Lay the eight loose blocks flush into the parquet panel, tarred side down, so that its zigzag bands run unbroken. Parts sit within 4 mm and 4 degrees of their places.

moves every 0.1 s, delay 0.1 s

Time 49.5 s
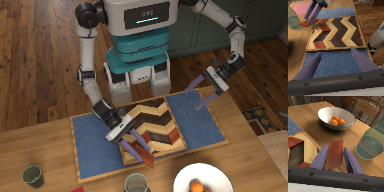C549 R502757388568555452445495417050e428739487 L554745451428564473464500593100e618707543

R517500554499483499500e485500520
R520501549499484500500e491500516
R527502540499485500500e498500505
R528505525499488500500e505501498
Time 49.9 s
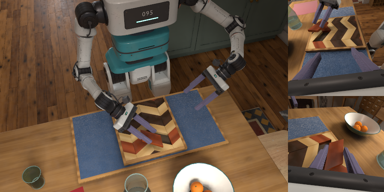C549 R511757410578554469467493406050e422739494 L554745451428564473465500594100e618707543

R523509509
R515508500
R506504498
R501501499
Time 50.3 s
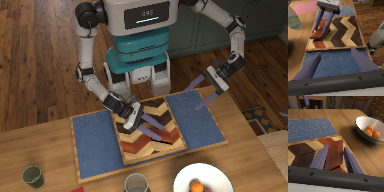C549 R519760415580554475475493404050e425740493 L554745451428564473464500593100e618707543

hold
hold
R500503500500499499500
R500505500501499499500
R499506500
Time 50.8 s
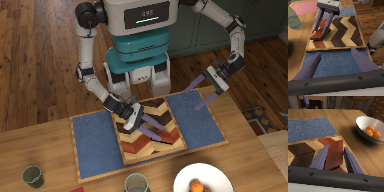C549 R519761414581554476475493403050e426740493 L554745451428564473464500593100e618707543

R499505501
R498503504
R497501505
R498501503
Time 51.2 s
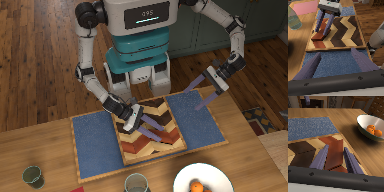C549 R519763416581554476475494403050e425740494 L554745451428564473464500593100e618707543

R499502501502500500500
R500505499504500501500
R500507498505500502500
R501507499505500502500
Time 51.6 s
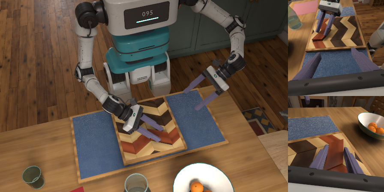C549 R518764416580555478475497403050e425740494 L554745451428564473464500593100e618707543

R501505499504500502500
hold
hold
hold
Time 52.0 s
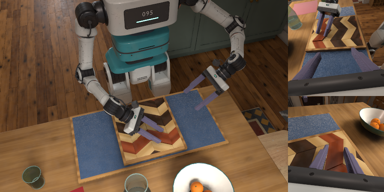C549 R519766415579558481475501403050e426739491 L554745451428564473464500593100e618707543

R500500500500500500510
R500500500500500500506
hold
hold
R499498500
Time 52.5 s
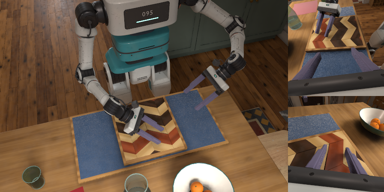C549 R519766415579558481475501403060e426739491 L554745451428564473464500593100e618707543

R497488501500499500500
R493478501500498500540
R480473502500496501540e487496492
R466474503500493501540e477493491
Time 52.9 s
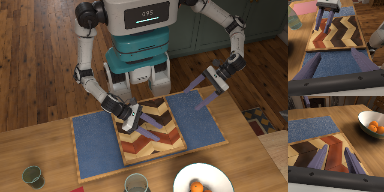C549 R516759416579558482477501403056e424739489 L554745451428564473464500593100e618707543

R456482504500491501540e469489492
R452489504500490502521e467487494
R451492504500490502500e468486495
R450494504500490502500e470486496
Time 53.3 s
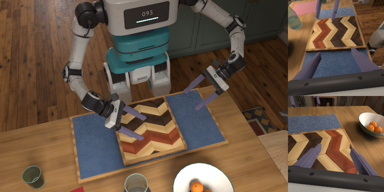C549 R499752417579560491489500401096e412735486 L554745451428564473465500593100e618706543

R450495505500490502500e472485496
R450494505500489502500e474484496
R450494504500490502500e476483496
R450494504500491502500e478483496
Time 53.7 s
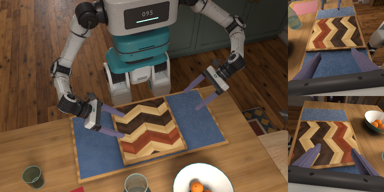C549 R474749419578563505506500400100e399728485 L554745451428564473464500593100e618707543

R450494504500491501500e480484497
R453494504500492501500
R461495503e480482501
R472497503e480482504
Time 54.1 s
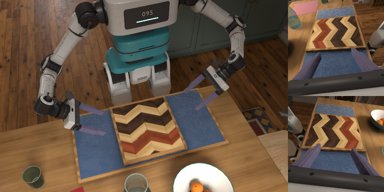C549 R454746421576564513517499402100e390721484 L554745451428564473464500593100e618707543

R485499502e487489503
hold
hold
hold
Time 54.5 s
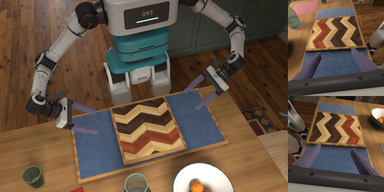C549 R447745421576564514518500402100e384716485 L554745451428564473464500593100e618707543

hold
hold
hold
hold
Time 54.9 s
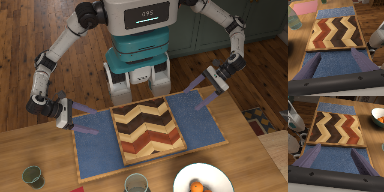C549 R447745421576564514518500402100e384716485 L554745451428564473464500593100e618707543

hold
hold
hold
hold
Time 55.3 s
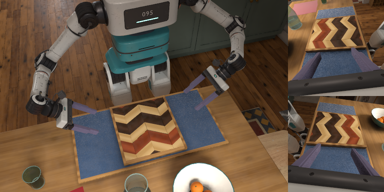C549 R447745421576564514518500402100e384716485 L554745451428564473464500593100e618707543

done
